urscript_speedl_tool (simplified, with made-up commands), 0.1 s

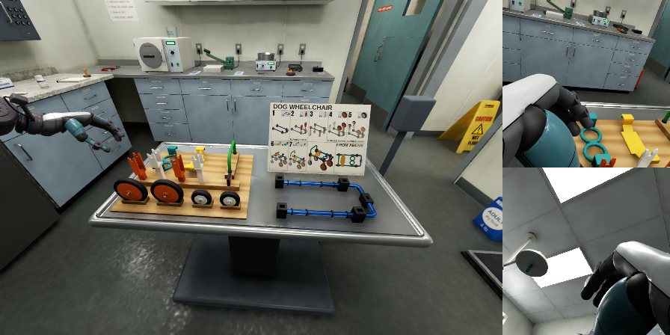R 578 202 306, -78 -13 61, 16 -99 -1, 50, tips 22 23 153, 30 93 155, 6 93 155. L -495 311 588, 69 72 6, 3 6 -100, 60, tips 21 -18 153, 34 -98 155, 9 -98 154. Base. Head 3 36. Camera 510, 0 59 81, 100 0 0

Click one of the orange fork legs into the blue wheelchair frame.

right: speedl(in_tool([0.000, 0.000, 0.000, 0.00, 0.00, 0.00]), a=5)
right: rq_move(146)
right: set_thumb([0.000, 0.000, 0.000])
right: set_index([0.000, 0.000, 0.000])
right: set_middle([0.000, 0.000, 0.000])
left: speedl(in_tool([-0.026, 0.022, 0.009, -0.06, 0.15, 0.04]), a=5)
left: rq_move(125)
left: set_thumb([0.000, 0.000, 0.000])
left: set_index([0.000, 0.000, 0.000])
left: set_middle([0.000, 0.000, 0.000])
set_base([0.000, 0.000, 0.00])
set_head([0.00, 0.00])
